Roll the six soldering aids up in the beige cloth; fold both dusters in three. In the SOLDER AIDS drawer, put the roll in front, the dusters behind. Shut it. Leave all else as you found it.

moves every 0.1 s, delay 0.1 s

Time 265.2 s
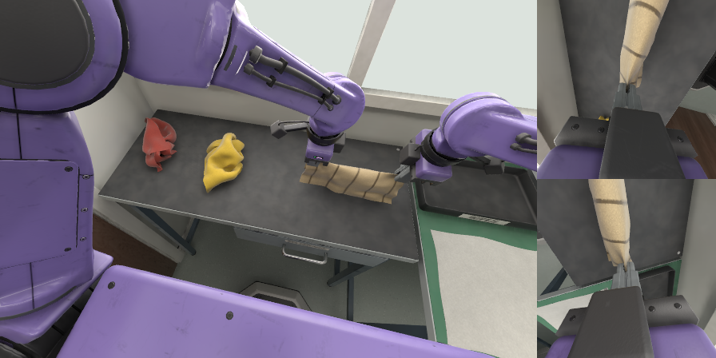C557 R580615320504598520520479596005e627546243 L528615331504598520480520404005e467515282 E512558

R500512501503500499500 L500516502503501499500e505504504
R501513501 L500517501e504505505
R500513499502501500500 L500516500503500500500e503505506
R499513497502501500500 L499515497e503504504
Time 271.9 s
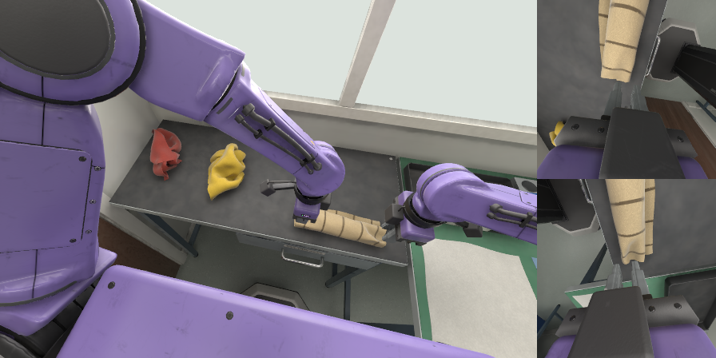C557 R574635292500600502521498598020e632556236 L522635303501600501479502402020e467518288 E512558

R500471500e500472500 L500472500e500472500
R499471500e500472500 L500472500e500472500
R499472500e500472500 L500472500e500472500
R500476500e500473501 L500475500e502474501
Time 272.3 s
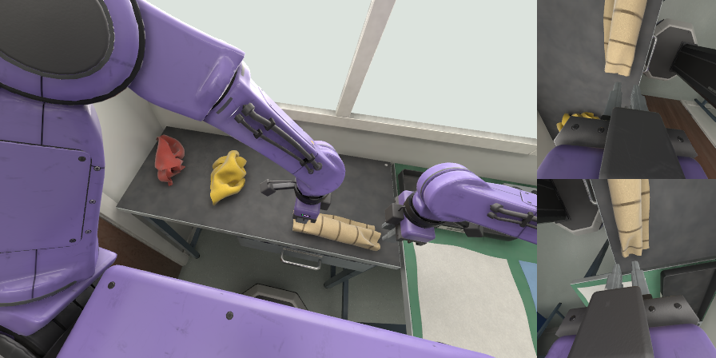C557 R574635292500600502521498598020e632556237 L522635304501600501479502402020e467518288 E512558

R500482500e500476502 L500482500e504478502
hold
hold
L500499500
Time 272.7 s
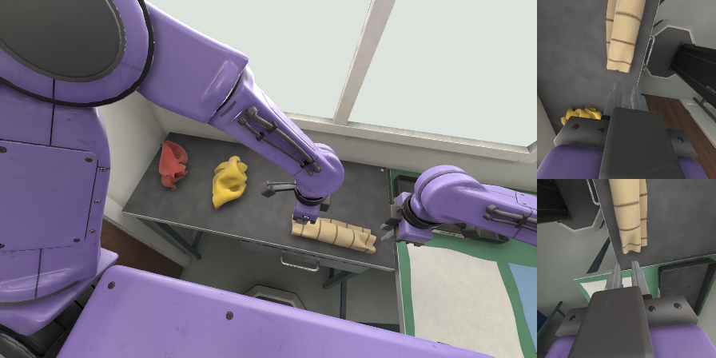C557 R574637292500600501521499598020e632556237 L522637303501600501479502402020e468519289 E512558

hold
hold
L480504507500495498504
L461510515499491495507
L444515523499487493500
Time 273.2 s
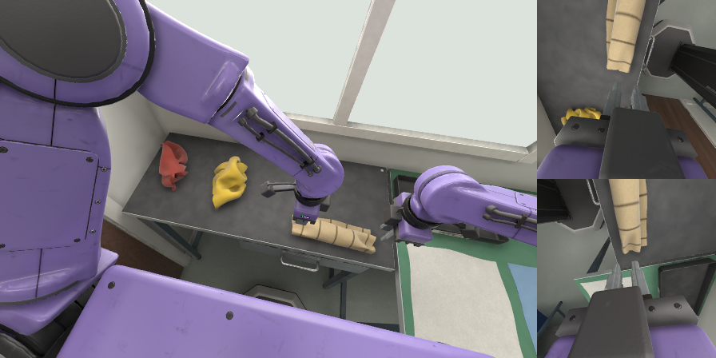C557 R573637292500600502521498598020e632556237 L520637304502600502481502402027e465518289 E512558

L437516525499486492504
L436517525499485492500
L436516524499485492503
L437516522499485492500
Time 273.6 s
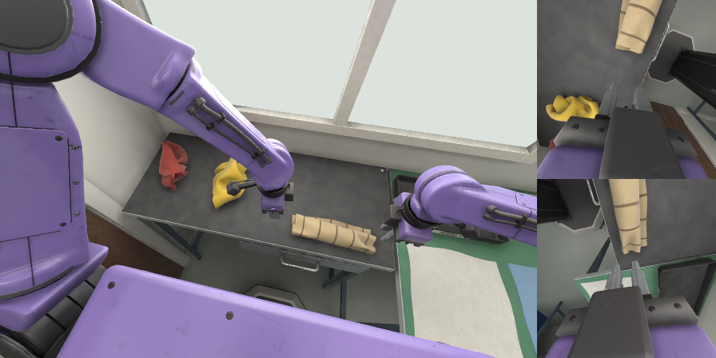C557 R574637292500600502521498598020e632556237 L498643313512599501498501400034e452518293 E512558

L437516520499485492500
L439515517500484491500
L442513513502483490500
L445512510503482489500
